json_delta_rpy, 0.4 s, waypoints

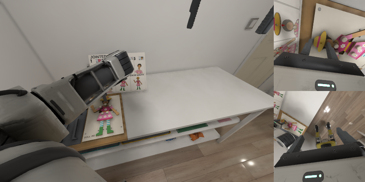R 404 4 1285, 0 0 -100, 0 -100 0, 110. L 440 482 823, 1 0 -100, -75 -66 0, 46. Base. Head 29 41. Camera 114 41 1310, 66 37 -65, 49 -87 0

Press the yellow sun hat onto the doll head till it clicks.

{"right": {"position": {"x": -0.1, "y": -0.1, "z": 0.0}}, "left": {"position": {"x": -48.7, "y": 4.9, "z": 98.0}, "rotation": {"roll": 0.0, "pitch": -0.1, "yaw": 0.0}}, "base": {"forward": 0.2, "left": 0.1, "turn_left": 0.0}}
